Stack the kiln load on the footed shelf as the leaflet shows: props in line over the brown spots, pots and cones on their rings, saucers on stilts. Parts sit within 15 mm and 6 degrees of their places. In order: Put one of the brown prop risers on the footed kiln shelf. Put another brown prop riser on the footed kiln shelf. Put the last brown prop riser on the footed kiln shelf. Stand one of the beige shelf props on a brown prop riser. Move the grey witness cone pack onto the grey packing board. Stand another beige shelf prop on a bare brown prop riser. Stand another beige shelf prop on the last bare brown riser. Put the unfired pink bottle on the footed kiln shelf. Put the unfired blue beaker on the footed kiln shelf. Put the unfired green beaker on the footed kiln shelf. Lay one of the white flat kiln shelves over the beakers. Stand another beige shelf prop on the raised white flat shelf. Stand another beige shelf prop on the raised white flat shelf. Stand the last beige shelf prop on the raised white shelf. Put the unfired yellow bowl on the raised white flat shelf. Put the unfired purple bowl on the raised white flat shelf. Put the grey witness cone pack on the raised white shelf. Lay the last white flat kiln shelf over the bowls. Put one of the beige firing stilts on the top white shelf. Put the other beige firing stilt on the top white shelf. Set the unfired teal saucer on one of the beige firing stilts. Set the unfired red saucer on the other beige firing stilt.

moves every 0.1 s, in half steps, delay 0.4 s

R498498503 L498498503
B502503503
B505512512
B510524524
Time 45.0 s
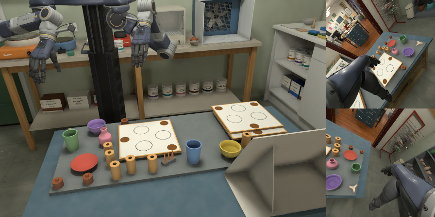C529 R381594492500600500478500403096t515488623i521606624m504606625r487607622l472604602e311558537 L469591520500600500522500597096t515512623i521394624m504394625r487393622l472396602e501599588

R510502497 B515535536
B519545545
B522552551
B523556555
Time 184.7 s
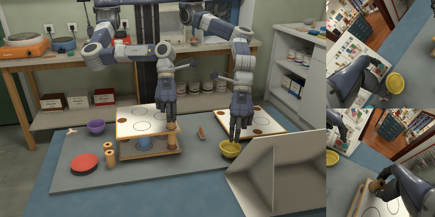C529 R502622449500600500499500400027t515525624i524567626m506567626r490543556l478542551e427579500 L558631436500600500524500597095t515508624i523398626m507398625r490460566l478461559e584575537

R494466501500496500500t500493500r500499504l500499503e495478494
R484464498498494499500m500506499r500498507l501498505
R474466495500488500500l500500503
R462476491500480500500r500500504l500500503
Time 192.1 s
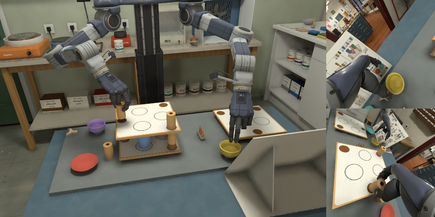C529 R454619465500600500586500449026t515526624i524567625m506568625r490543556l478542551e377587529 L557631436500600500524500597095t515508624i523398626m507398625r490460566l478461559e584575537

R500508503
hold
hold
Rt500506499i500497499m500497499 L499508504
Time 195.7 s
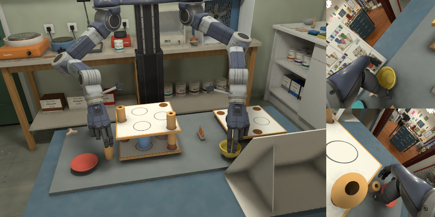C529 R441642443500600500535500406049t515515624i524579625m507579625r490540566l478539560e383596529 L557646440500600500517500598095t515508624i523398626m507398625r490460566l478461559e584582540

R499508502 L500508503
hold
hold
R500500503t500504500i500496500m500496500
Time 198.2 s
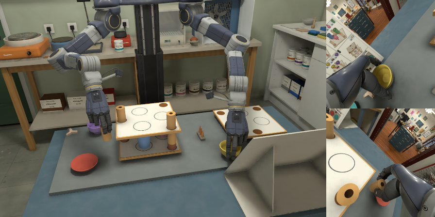C529 R442627444500600500534500406025t516526624i524565625m507568625r491541557l479541552e381590527 L557653440499600500517500598095t515508624i523398626m507398625r490460566l478461559e582585540

R553440552
R559460559
R565480563e522486474
R568500566t499511498r500501500e528492473
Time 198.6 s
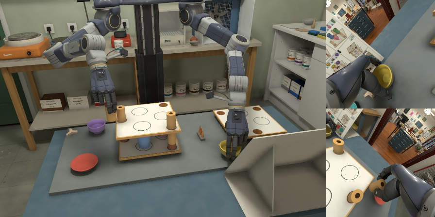C529 R449609451500600500534500406025t516526624i524565625m507568625r490542556l478542551e380582522 L557653440499600500517500598095t515508624i523398626m507398625r490460566l478461559e582585540

R569518569502498501500
R572532571
R572538571
R572538571e554518475
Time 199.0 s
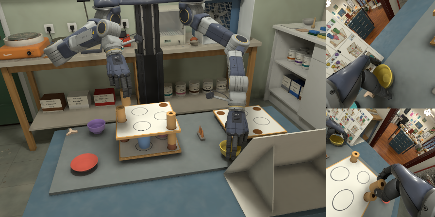C529 R462602463500600500534499406025t516526624i524565625m507568625r490542556l478542551e384578517 L557653440499600500517500598095t515508624i523398626m507398625r490460566l478461559e582585540

R569536569e556514475
R565536563e560516477
R554530555
R542524544
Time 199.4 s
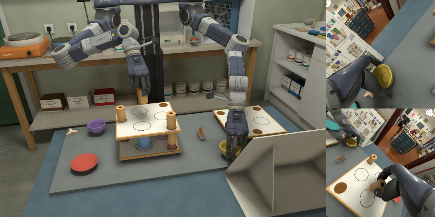C529 R478610479500600500534500406025t515526624i523565625m507568625r490543556l478542551e392582512 L557653440499600500517500598095t515508624i523398626m507398625r490460566l478461559e582585540

R529516532
R517510520
R507504510
R502500504
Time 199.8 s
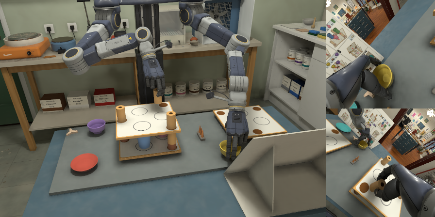C529 R491617491500600500534500406025t515526624i523565625m507568625r490543556l478542551e405585507 L557653440499600500517500598095t515508624i523398626m507398625r490460566l478461559e582585540

hold
hold
hold
hold
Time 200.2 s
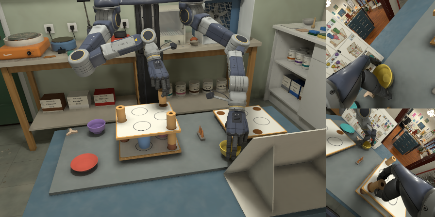C529 R495619495500600500534500406025t515526624i523565625m507568625r490543556l478542551e410587506 L557653440499600500517500598095t515508624i523398626m507398625r490460566l478461559e582585540

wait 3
R496502502
R497506500
R499510502498500499500
R499512502
R499512502
R499508502
hold
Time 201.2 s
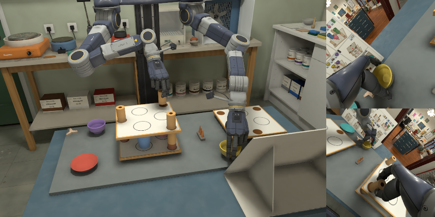C529 R495620495500600500534501406025t515526624i523565625m507568625r490543556l478542551e410587506 L557653440499600500517500598095t515508624i523398626m507398625r490460566l478461559e582585540

R499502502
hold
hold
Rt500506499i500498500m500496499 L499500502t500492500i500506500m500508500
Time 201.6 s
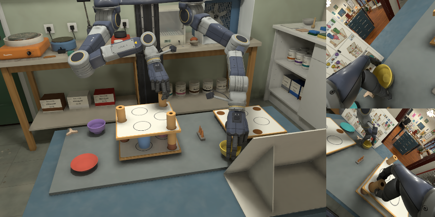C529 R495622495500600500534500406025t515526624i523565625m507568625r490543556l478542551e409589507 L557653440499600500517500598095t515508624i523398626m507398625r490460566l478461559e582585540

R499500502t499500500i500500501m500499500 L499502502t500488500i500509500m500512500
Rt500499500i500502500m500502500 Li500509499m500512500
R499498502t500497500i500503500m500503500 Lt499490499i500509499m500512500
R496494502t500497500i500504500m500504500 Lt499495500i500511500m500505500
R493488502500498500500t500493500i500509500m500507500r500499502l500499501 Lt500497500i500499500m500501500
R480486503500494500500t500486500i500516500m500514500r500500504l501497503e476486502 Lt501491500i500499500m500502499r500500499l501500499
R464486501500490500500t500479500i500523500m500521500r500499504l500499504 L498496503t501485500i500502500m500504499r500500497l501500497
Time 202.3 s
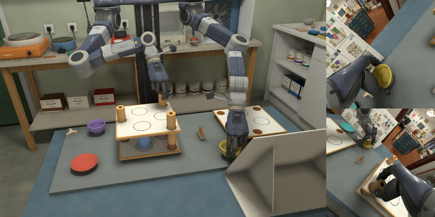C529 R495622495500600500534500406027t515524625i524565626m507568626r490543556l478542551e409589507 L557653440499600500517500598074t516497625i523408626m507409625r490460566l478461559e581585540

R444486498500482500500t500475500i500526500m500525500r500497504l500499503 L496492502t501486500i500505500m499507499
R425488497500476500500i500517499r500497504l500501504 L493484502t501486500i500508500m499510499r500500497l501500497
R408496493500470500500i500508499m500508499r500498504l501499504e382488574 L484472505r500500497l501499498
R398504493500466500500r500500502l501499504e375482597 L474460508r500500497l501499498
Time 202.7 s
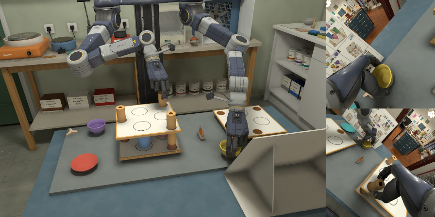C529 R493620495500600500536500407044t515517625i524576626m507577626r490542558l478541552e407587507 L557653440499600500517500598070t515495624i523410625m507411625r490460566l479461559e582585540

R392506494500466500500r500500502e385478614 L462446511m500508499r500500497l500500498
R389506495500464500500r500501501 L452434511
R390506493500464500500r500501501 L440428513r500499497l500500498
R392506491500464500500 L433424513e497460478
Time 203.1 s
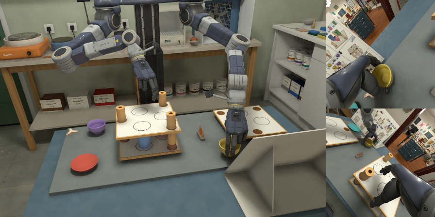C529 R478619493500600500552500415093t515493624i524600626m507601626r490539563l478540557e387585518 L555650440499600500517500598067t516494624i524411625m506412625r490460562l479461555e582584540

R396512492500466500500r500500501 L429422512e492456474
R400522493500468500500 L428422513t500485499r499499499l500499499e486458472
R411536496500470500500 L426422515500502500500
R422550497500472500500 L426424515
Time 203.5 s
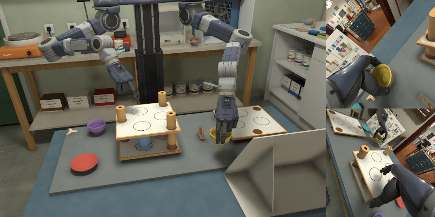C529 R454620491500600500573500432094t515492624i524602626m507601625r490540565l479539560e365580544 L545637442499600500517500598067t516494624i524411625m506412625r491460559l479460553e584578539

R440562497500476503500 L426428515t500486500r500499499l500499499
R454570498500482503500 L426434515e467458468
R467564500499488502500 L421446516
R477552500499492502500 L415458517500500500500
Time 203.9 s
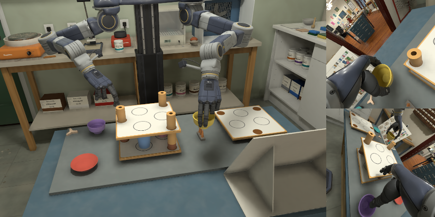C529 R432625489501600500587499451094t515492624i524602626m507601625r490540566l479539560e360578560 L529620445500600500518500598067t516494624i524411625m506412625r490459557l479459552e582569534

R489536502 L411478519
R496520502500498500500 L411500519e440494467
R499508502 L411522519e437502471
L415538517e441510476
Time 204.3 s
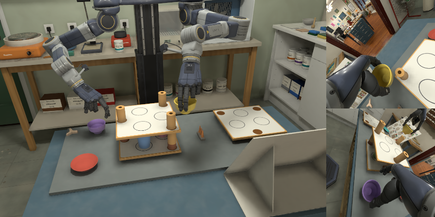C529 R421640488500600500593500463094t515492624i524602626m507601625r490540566l479539560e362585564 L512606447500600500518500598067t516494624i524411625m506412625r490458556l478458551e576561527

Re496498495 L425550517500500500500
L438554513
L450550513
L464542511
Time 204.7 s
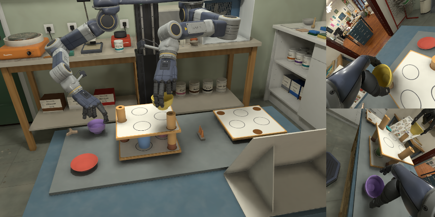C529 R419645488500600500594500465094t515492624i524602626m507601625r490540566l479539560e363588565 L492605451500600500518500598067t516494624i524411625m506412625r490458556l478458551e563559520

L480526507
L489516504
L498506503
L500502503
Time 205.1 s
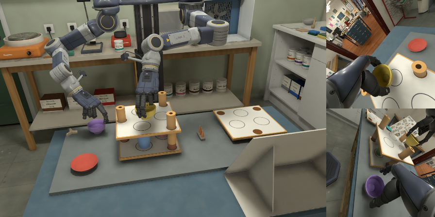C529 R419645488500600500594500465094t515492624i524602626m507601625r490540566l479539560e363587564 L477617453500600500518500598067t516494624i524411625m506412625r490458556l478458551e552564517

hold
hold
hold
hold
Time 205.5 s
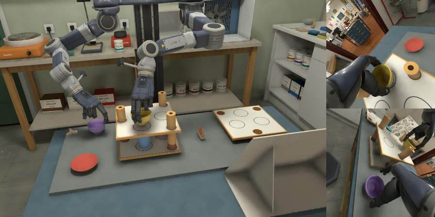C529 R419645488500600500594500465094t515492624i524602626m507601625r490540566l479539560e363587564 L474622454500600500518500598067t516494624i524411625m506412625r490458556l478458551e549566516

L503496502
R503498502 L505496504
hold
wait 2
R503504502 L502502501
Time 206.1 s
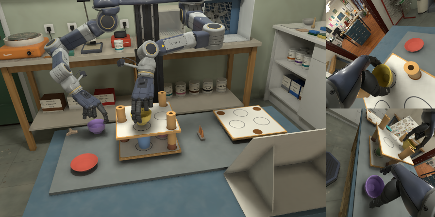C529 R419645488500600500594500465094t515492624i524602626m507601625r490540566l479539560e363587564 L474622454500600500518500598067t516494624i524411625m506412625r490458556l478458551e549566516

R505512504 L502506501
R505522504 L502510501
R505528504 L503512502
R503526502 L503510502
R502518504 L502506501
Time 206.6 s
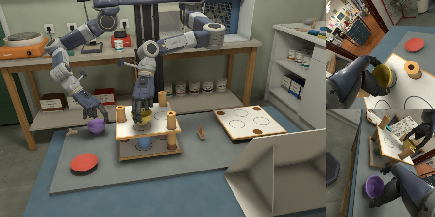C529 R419646488500600500594500465094t515492624i524602626m507601625r490540566l479539560e363587564 L474622454500600500518500598067t516494624i524411625m506412625r490458556l478458551e550566517

L502504501
hold
R502498501
hold
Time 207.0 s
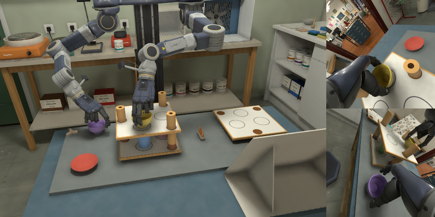C529 R420651488500600500594500465094t515492624i524602626m507601625r490540566l479539560e364590564 L474625453500600500518500598067t516494624i524411625m506412625r490458556l478458551e549568517

hold
Li499507500m501508499r500499500
R500500503t500509500i500492500m500491500 L502498504t500493500i499503500m500504500
R500502503t500513500i500488500m500487500 L502496504t500499500i501500500m499500500r500501500
R502502501t500511500i500490499m500488500 Lt500501500i500498500m499498500r500501500
Rt500511499i500490499m500488500 Lt500503500i500497500m500497500
Rt500501500i500495500m499500500 L502494501t500504500i500496500m500496500
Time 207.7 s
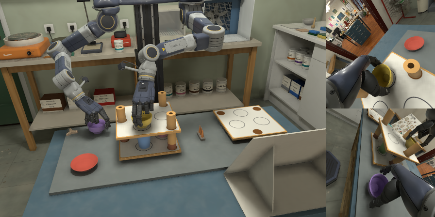C529 R420652488500600500594500465094t515492624i524602626m507601625r490540566l479539560e365591565 L474625453500600500518500598067t516494624i524411625m507412625r490458556l478458551e549568517

Rt500502500i500499500m500499500 L502488501t500508500i500493500m500493500r500501502l500501501
Rt500508501i500498501m500498500r500500499l500500499 L505480504t500509500i500493500m500492500r500501506l500501503
Rt501514500i499496500m500494499r500500497l500500497 L508470506i500494500l501503504e508480499
R500494503t501516500i499493500m500493499 L517460508500496500500l501501506
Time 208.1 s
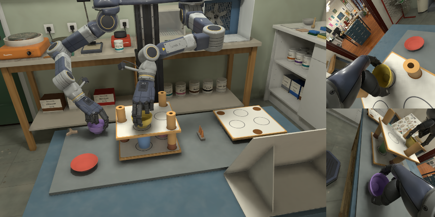C529 R420653488500600500594500465069t515504624i524588625m507588625r490540566l479539560e365591565 L474625453500600500518500598072t516496624i524409625m506409625r490458556l478458551e549568517

R500488503m500492499r500500497l501500497 L534458511500494500500i500499500r500500502l500500504
R506476502r500500497l501501497 L552458517500492500500r500500502l500500502
R512462501e491478488 L569464521500488500500r500500502l500500502
R517444500t500514500r500500497l500500498 L582472524500486500500r500500502
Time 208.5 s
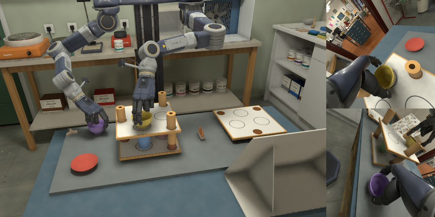C529 R420653488500600500594500465068t515505624i524588626m506589625r490540565l479539558e365591565 L475621454500600500518500598090t515506624i524401625m506401625r490460561l478460553e550566517

R523426500r500500497l500500498 L592482527500484500500r500500502l500500502e568490529
R533414500 L596498529500484500500e571496535
R542410497502500501500 L591512528500484500500e564506538
R555416493r499501498l500501499 L582530527501486498500e554518538
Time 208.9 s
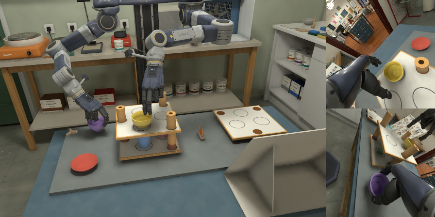C529 R421648488500600500594500465067t515506624i524587625m506588625r491540561l479540555e364589564 L485612457500600500511500599091t515506624i524400625m506400625r490460564l479461558e560562519

R568428493 L578546523501486498500e550524540
R579448491 L572562521500488500500e544530541
R590470490r500502499l500501499 L564574521500490500500
R598488489e532490417 L558578519500490500500
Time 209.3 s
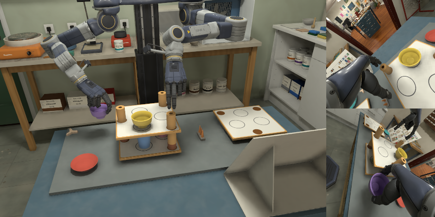C529 R427631487500600500594500465067t515506624i524587625m506588625r491540558l479540553e361581558 L505611462500600499499501600091t515507624i524400625m506400625r490460566l478461560e575562527

R601502488e541492416 L555578516500490500500
R592510491e543498425 L549570514500492500500
R578510493e541502438 L538556513500492500500
R558508496e534502455 L527540510
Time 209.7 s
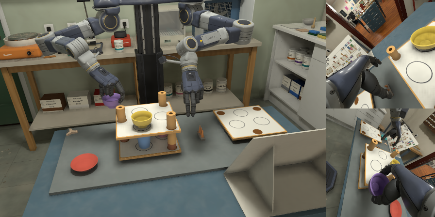C529 R444619485499600501594501465067t515506624i524587625m506588625r490541557l478541552e363575544 L521625467500600499490501599091t515507624i524400625m506400625r490460566l478461560e585569536

R537506498 L518526509500498500500
R519504502 L511514506500498500500
R506500502
L499500502
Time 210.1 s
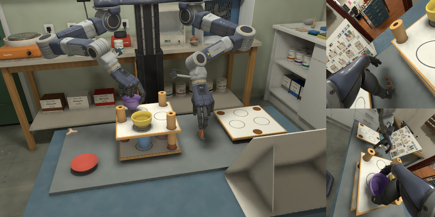C529 R464621483499600501594501466067t515506624i524587625m506588625r490542556l478542551e372574527 L531640470500600500483500599091t515507624i524400625m506400625r490460566l478461560e590576544

hold
hold
hold
hold
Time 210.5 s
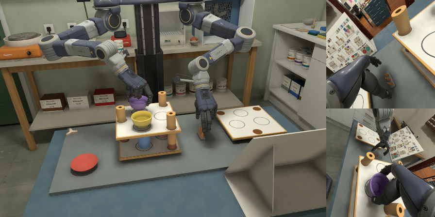C529 R470622482499600501594501465067t515506624i524587625m506588625r490542556l478542551e375574523 L534644471500600500482500598091t515507624i524400625m506400625r490460566l478461560e590578546

R499500502 L499498502
hold
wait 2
R500500503 L500506503t500495500i500506500m500505500
R499504504 L500514503
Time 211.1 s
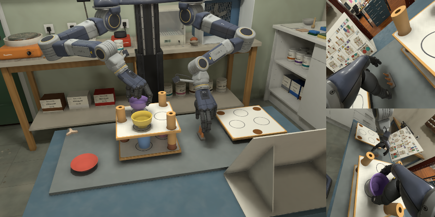C529 R470622482500600500594501465067t515506624i524587625m506588625r490542556l478542551e375574524 L534644471500600500482500598091t515507624i524400625m506400625r490460566l478461560e590578546

R499510504 L502528504t499495500i500506500m500505500
R499512502498500499500 L502540504t499499500i500501500m500501500
R499510502 L500546503t500494501i500504501m500503500r500500499l501500499
R500508503 L499546502500502500500t500498500i500501500m500502500r500500501l501500500e490518497
L500536503t500496500i500503500m500502500r499500500
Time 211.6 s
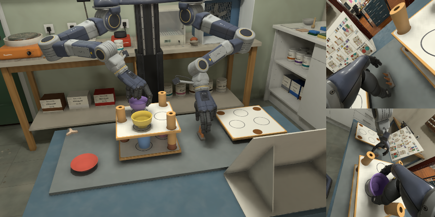C529 R469623482500600500594501465067t515506624i524587625m506588625r490542556l478542551e375575524 L534647471500600500482500598082t516502625i524405625m506405625r490460566l478461560e590579546

L502522501500500500500t500493500i500504500m500504500r500500498l500500498
Lt500501500i500499500m501500500r500500501l500500501
L500502503m500499500r500500501l500500501
Ll500500501
